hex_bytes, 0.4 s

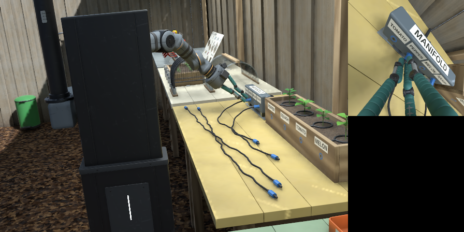R 290 464 1808, 72 69 7, 68 -73 6, 10. Base. Camera 526, -2 28 96, 100 9 0

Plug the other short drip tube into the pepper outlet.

800800800800800800C417FF801803
